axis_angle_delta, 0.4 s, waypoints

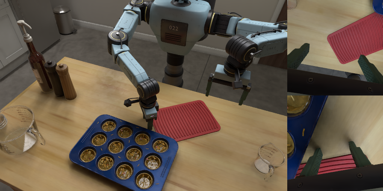R 527 31 12, -1 0 -100, -77 -64 1, 60. L 462 311 221, 0 0 -100, 0 -100 0, 110. Camera 1110 265 795, -66 -28 -70, -39 92 -1

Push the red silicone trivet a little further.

right position: -0.3 0.3 0.4; rotation: 0.42 -0.04 0.91 0.2
left position: 0.0 0.0 0.0
